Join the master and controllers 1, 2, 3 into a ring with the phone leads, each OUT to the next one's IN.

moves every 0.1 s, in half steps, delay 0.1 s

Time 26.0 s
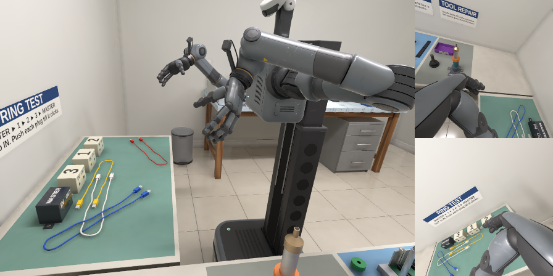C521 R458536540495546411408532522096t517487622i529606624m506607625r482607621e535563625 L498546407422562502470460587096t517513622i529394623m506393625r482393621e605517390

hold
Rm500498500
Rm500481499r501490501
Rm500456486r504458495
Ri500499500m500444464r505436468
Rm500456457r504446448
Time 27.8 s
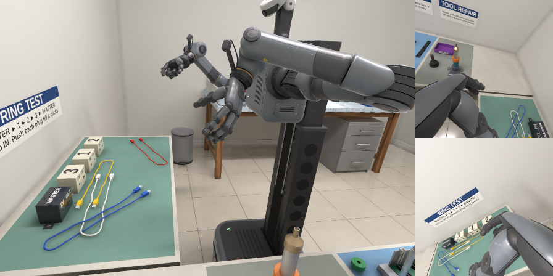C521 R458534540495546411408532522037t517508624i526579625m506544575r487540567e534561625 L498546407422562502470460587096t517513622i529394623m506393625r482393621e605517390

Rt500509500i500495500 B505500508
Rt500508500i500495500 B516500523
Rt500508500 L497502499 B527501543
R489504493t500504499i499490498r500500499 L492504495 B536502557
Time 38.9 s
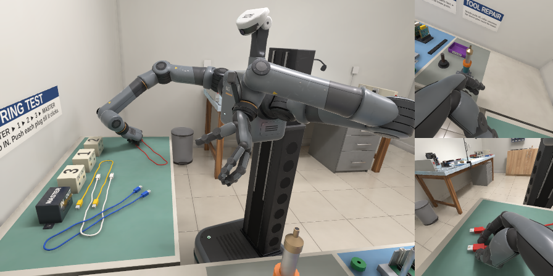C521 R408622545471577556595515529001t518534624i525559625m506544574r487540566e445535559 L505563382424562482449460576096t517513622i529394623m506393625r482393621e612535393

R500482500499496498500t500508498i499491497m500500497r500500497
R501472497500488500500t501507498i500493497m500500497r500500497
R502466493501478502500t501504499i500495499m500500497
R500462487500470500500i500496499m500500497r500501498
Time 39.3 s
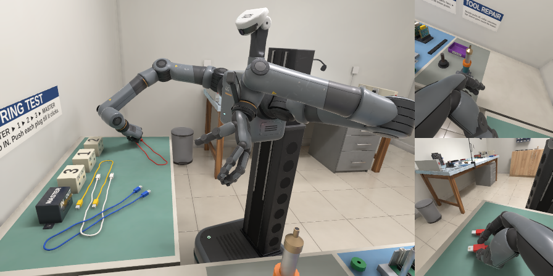C521 R407618545467578554592515536000t516534623i524558625m506544570r487540562e445532561 L504563382424562482449460576096t517513622i529394623m506393625r482393621e612535393

R498460484500468500500
R496464478502468499500
R493470475502466499500
R489476470500466500500e504472488
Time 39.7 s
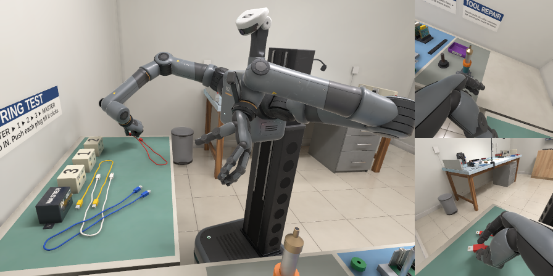C521 R406610540455577544581514557001t516534623i525558625m506544568r487541561e447525562 L504563382424562482449460576096t517513622i529394623m506393625r482393621e612535393

R487482466500466500500
R485490465501466502500
R484496463501466502500
R482502464500466500500
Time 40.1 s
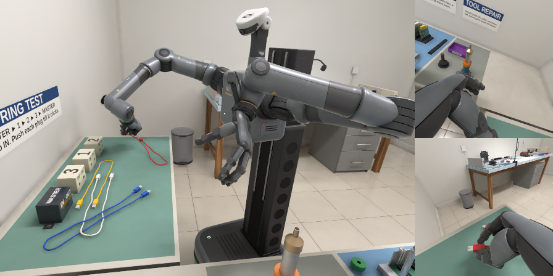C521 R403607533444577531563515576001t516534623i525558625m506544568r487541561e447520559 L504563382424562482449460576096t517513622i529394623m506393625r482393621e612535393

R481506467500466500500
R477512468500466500500
R477518472500466500500
R477524479500466500500
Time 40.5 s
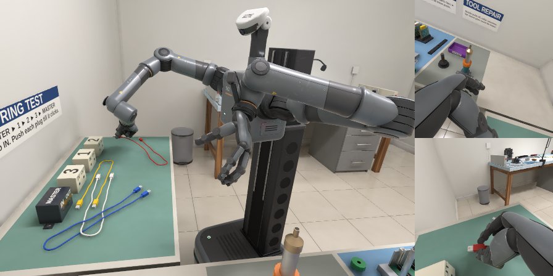C521 R398609525438577516541515590001t516534623i525558625m506544568r487541561e447520556 L504563382424562482449460576096t517513622i529394623m506393625r482393621e612535393

R478528482500466500500
R481526488500470500500
R482522492500476500500t502505499i499495498m500500501
R486520497500484500500
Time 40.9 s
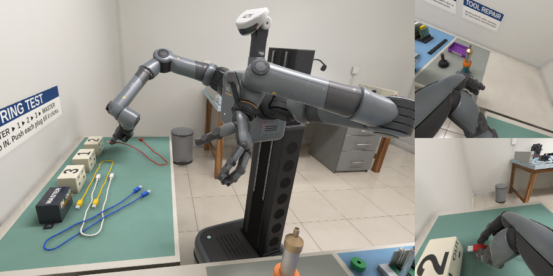C521 R393614521437577501519514597001t516534623i525558625m506544568r487541561e446521555 L504563382424562482449460576096t517513622i529394623m506393625r482393621e612535393

R489516500
R494508500
R497502499
hold
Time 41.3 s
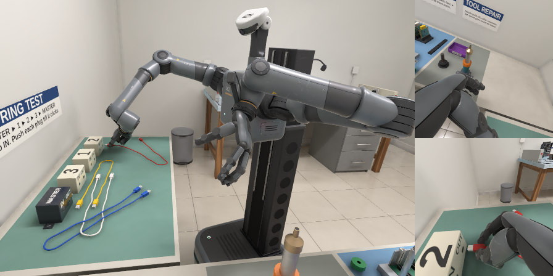C521 R391617520437577498514514598001t517534624i525558625m506544569r487541561e446523555 L504563382424562482449460576096t517513622i529394623m506393625r482393621e612535393

R502500499498498501500
hold
R501498502500500500500
R498498501
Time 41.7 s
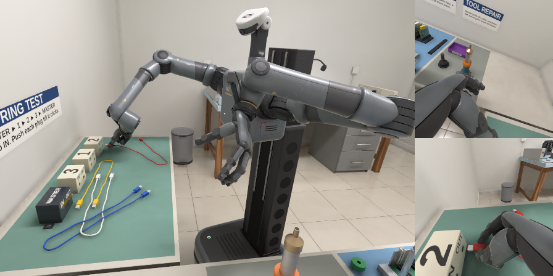C521 R391617520436577496513515598001t517534624i525558625m506544569r487541561e446522555 L504563382424562482449460576096t517513622i529394623m506393625r482393621e612535393

R491500499494500496500
R487500499491498493500
R487498500494498496500
R489498500497500499500
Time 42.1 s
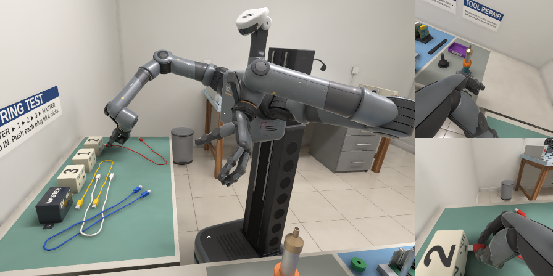C521 R389617520439579493513518597001t517534624i525558625m506544569r487541561e446523557 L504563382424562482449460576096t517513622i529394623m506393625r482393621e612535393

R491500499
R493500498
R493500498
R493500498
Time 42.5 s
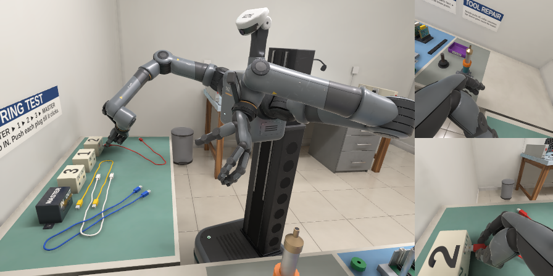C521 R387617520439579493513519597001t517534624i525558625m506544569r487541561e446523557 L504563382424562482449460576096t517513622i529394623m506393625r482393621e612535393

R494500500
Rt503506498i500494498m500500499
Ri499493498r500501499
Rt503507498m500500498r500501498
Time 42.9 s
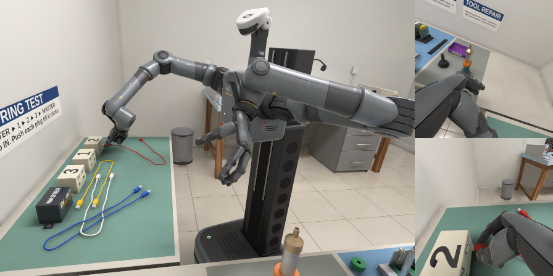C521 R387617519439579493513519597000t517534623i525558625m506544568r487541561e446523556 L504563382424562482449460576096t517513622i529394623m506393625r482393621e612535393

Rt503511497i499489496
R495500498496506500500t504521493i498479491
R493500494491512499500t506531486i498469483m500501499
R489502493489516500500t506531485i497468482m500501498r500500499
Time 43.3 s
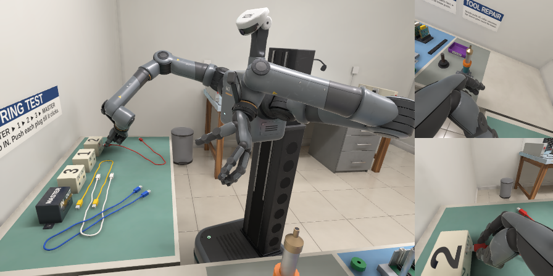C521 R387617519439579493516521596000t516536623i524558625m506544567r487542559e446523556 L504563382424562482449460576096t517513622i529394623m506393625r482393621e612535393

R483502494489516500500r500501498
R478502491489512500500i497467481m500500498
R475504490491510499500t510528487
R470504488491508499500t512526488
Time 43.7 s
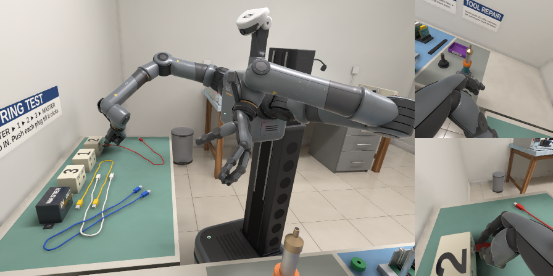C521 R385617519439579494527528592000t511540621i524558625m506545565r486543557e446525556 L505563383424562482449460576096t517513622i529394623m506393625r482393621e612535393

R468504489492506501500
R476506492t510525488i498468482m500500499
R483504494499498503500
R488504496503492503500
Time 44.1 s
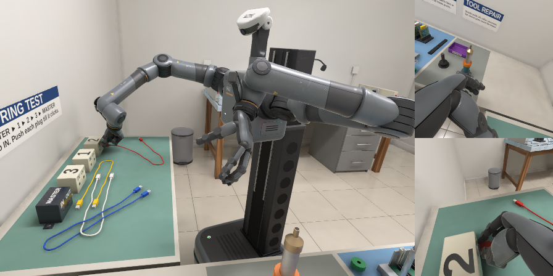C521 R382617518439579495532531590000t510541620i524558625m506545564r486543557e445527556 L505563383424562482449460576096t517513622i529394623m506393625r482393621e612535393

R493502498507486502500
R499502498511482502500
R504500499513480501500
R504500499509486501500
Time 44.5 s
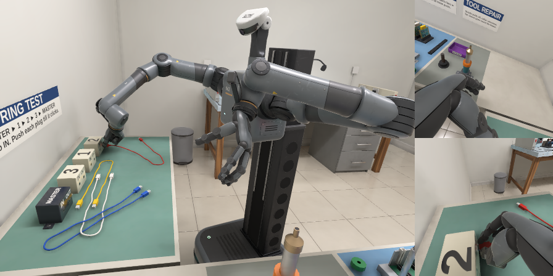C521 R383617518439579494523525594000t510541621i524558625m506545563r486543557e445526555 L504563382424562482449460576096t517513622i529394623m506393625r482393621e612535393

R501500497
R501500497 L500500500
hold
R502500499t507520492i498475488
Rt502507498i499491497
R504498499t500499500i500501500 L500500500
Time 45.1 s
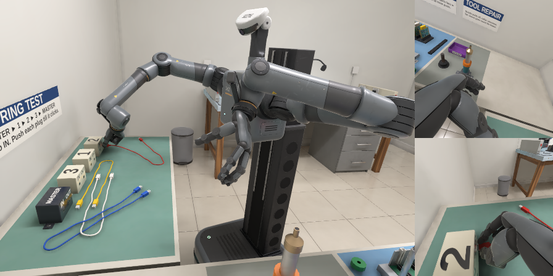C521 R383617519439579494519523595000t511540621i524558625m506545563r486543557e445525555 L504563382424562482449460576096t517513622i529394623m506393625r482393621e612535393

R513500500505498502500i500502500
R524502502510498503500t500499500i500502500
R531502503512500504500t500499500i500502500e500492483
R529500504512500504500t500497500i500502500
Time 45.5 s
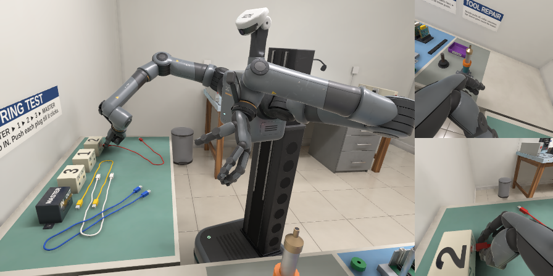C521 R386617519438579496518520596000t511538622i525561626m506545563r486543557e446525555 L504563382424562482449460576096t517513622i529394623m506393625r482393621e612535393

R518500502t500497499i500502499
R507502502504500500500t501497500m500500501r500500501
Rt503496501i500500499m500499505r500499505
R498500501500500500500t505496502i500499500m500498507
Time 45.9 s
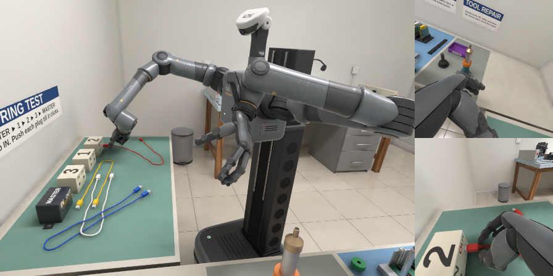C521 R390617520437578500518514597002t511535621i525563625m506545563r486543557e446523552 L504563382424562482449460576096t517513622i529394623m506393625r482393621e612535393

Rt505498502m500500510r500498509
R499500498t504502501i500497500r500498506 L502500499
R499500496i500496500m500501505
R497500497t501504500i500496500
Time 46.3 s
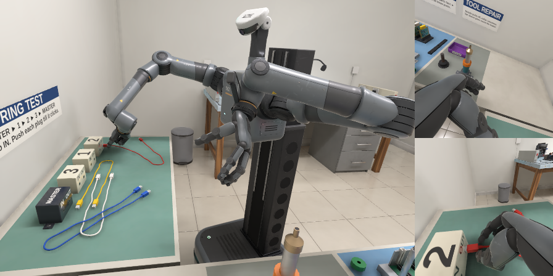C521 R389617520437577500518514597004t516532623i525562625m506544573r487541566e446524552 L504563382424562482449460576096t517513622i529394623m506393625r482393621e612535393

R496500500t500503500i500496500
R493500498497502499500t500503500i500501500
R488500496496506500500t500503500
R483502494494506500500t500504499i499492498m500500499
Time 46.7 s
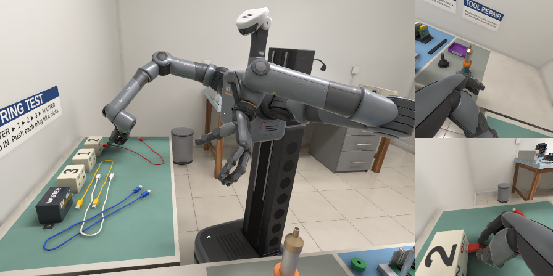C521 R389617519437578500518514597000t517536623i525560625m506544575r487540567e446524552 L504563382424562482449460576096t517513622i529394623m506393625r482393621e612535393

R483502494494506500500t502517494i498477491m500500497r500500498
R485500495t503519492i498475489r500500497
R488500496498502501500t504516494i498479491m500500497
R488500496498502501500t506519492i498476489m500500497r500500497
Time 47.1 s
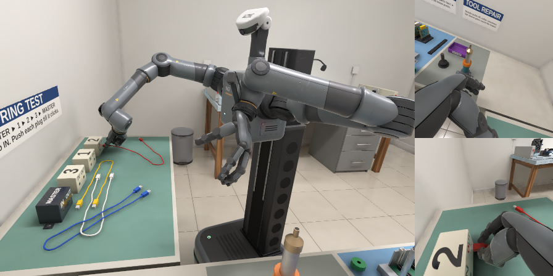C521 R386618518437578500523518596000t514538623i525559625m506544573r487540565e445525551 L504563382424562482449460576096t517513622i529394623m506393625r482393621e612535393

R492500496t507522490i498472486m500500497r500500497
R507500502504492500500t508525488i497469483m500500497
R520500507509486501500t509528486i497466480m500500497r500500497
R519500506509490501500t509532483i497464478m500500497
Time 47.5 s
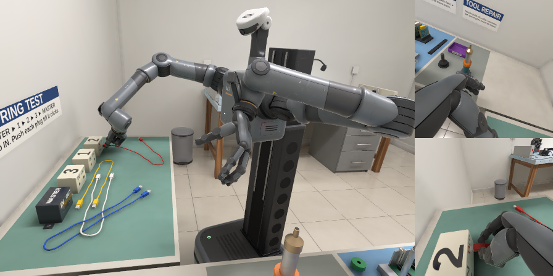C521 R386618519437578500522517596000t514539622i525559625m506544569r487540562e445525552 L504563382424562482449460576096t517513622i529394623m506393625r482393621e612535393

R516498503m500500497r500500497
Rm500500497r500501498
R510498503m500500497r500501498
Rt511529486i498468482m500501498 L500500500
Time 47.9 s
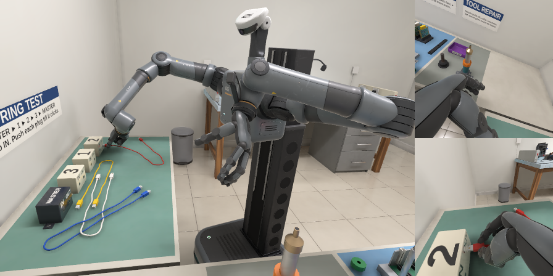C521 R388618519437577500518514597000t513539622i524558625m506544566r487540558e445524552 L504563382424562482449460576096t517513622i529394623m506393625r482393621e612535393

Rt513522491i498475487m500501498r500501498 L498500501
Rt513515495i498482492m500501498
R500500500497502499500t513513496i499484493r500501499
R502498499492512496500r500501500
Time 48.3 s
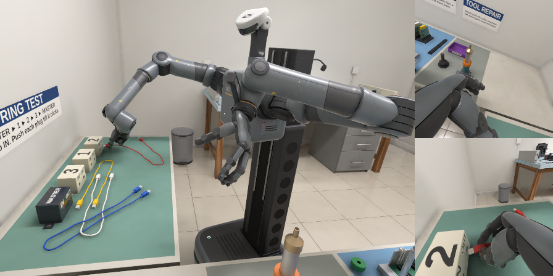C521 R389618519437577500518514597000t512538622i524557624m506545563r487542556e445524552 L504563382424562482449460576096t517513622i529394623m506393625r482393621e612535393

R500498500487520494500t508517494m500500501
R498500501483524494500
R499498498481526494500 L500500500
R500498500481526494500
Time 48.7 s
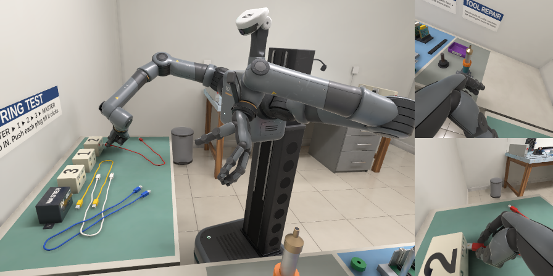C521 R389617519440580502531521593000t518535623i524558625m506545563r486543556e445525554 L504563382424562482449460576096t517513622i529394623m506393625r482393621e612535393

R501498502483522494500 L502500499
R500498500488516496500
R500500500495510498500
R500500500497504499500
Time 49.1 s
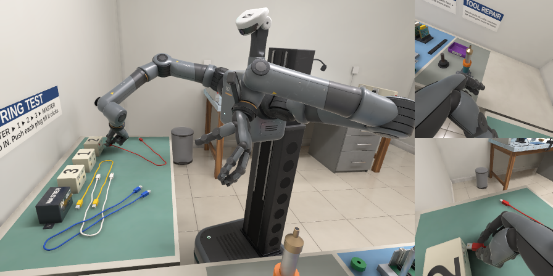C521 R389617519443582502547531583000t518536623i524558625m506545563r486543556e445527557 L504563382424562482449460576096t517513622i529394623m506393625r482393621e612535393

hold
hold
R501500502504490500500
R503500501510480498500
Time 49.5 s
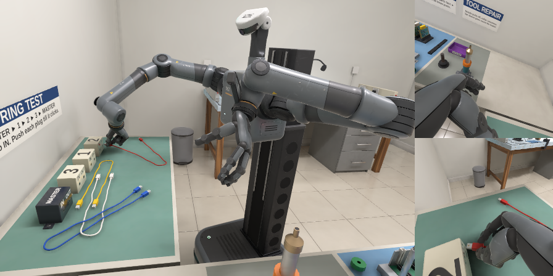C521 R389617519443582502548531582000t518536623i524558625m506545563r486543556e445527557 L504563382424562482449460576096t517513622i529394623m506393625r482393621e612535393

R503498501512474498500
R503498501513470500500
R505498502513470500500
R505498502513472500500
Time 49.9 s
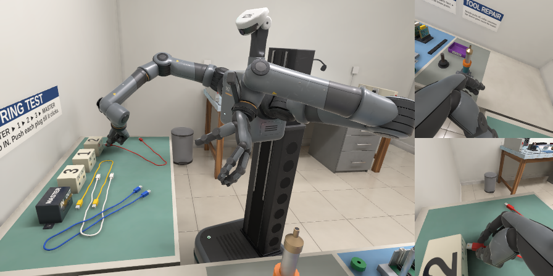C521 R389617520444583498532524592000t518536623i524558625m506545563r486543556e446525557 L504563382424562482449460576096t517513622i529394623m506393625r482393621e612535393

R503500503513472500500
R503498501513474500500t504517494
R502498499508482499500
R500500500504488499500
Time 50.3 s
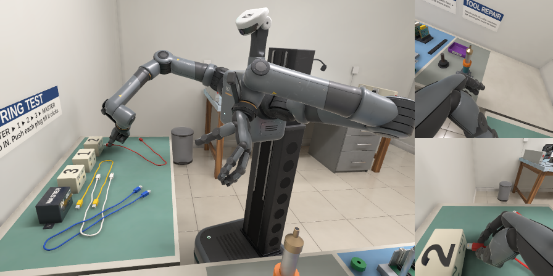C521 R390617520445584494512515598000t517535623i524558625m506545563r486543556e446523558 L504563382424562482449460576096t517513622i529394623m506393625r482393621e612535393

R500500500502494499500
hold
hold
R498502501
R494502500
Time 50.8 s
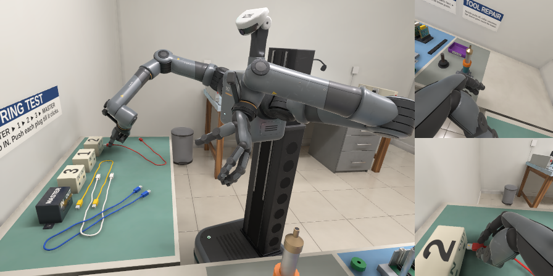C521 R390617520446584493507513599000t517536623i524558625m506545563r486543556e447522558 L504563382424562482449460576096t517513622i529394623m506393625r482393621e612535393

R494502500
R493500498
R493500498
R493500498
